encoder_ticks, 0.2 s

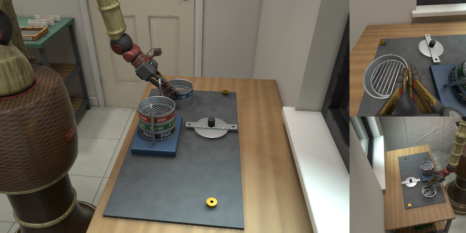R joints -38 14 54 101 -131 36 -12, 539 247 82, 70 -2 -72, -2 -100 0, 3. Torso joints 287. Base. Camera 696 -813 709, -12 81 -57, 99 13 -3
1610,2205,2666,3192,557,2461,1909,3,287,0,0,2048

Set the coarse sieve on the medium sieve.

1601,2158,2595,3259,689,2442,1828,0,288,0,0,2048
